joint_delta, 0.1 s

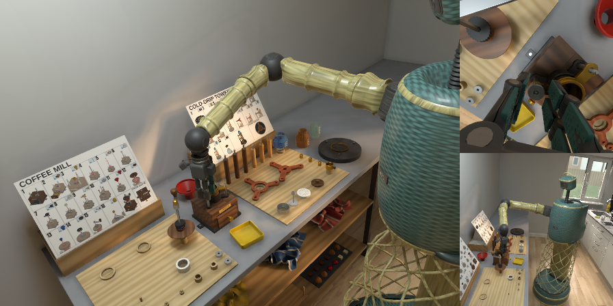R joints 100 46 69 101 -86 -76 77, 762 -219 170, 1 -1 -100, -40 -92 1, 31. Torso joints 710. Base. Camera 585 813 968, 6 -85 -52, -99 0 -11

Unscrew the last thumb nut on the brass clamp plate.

R505501494502501508755500 B500500500
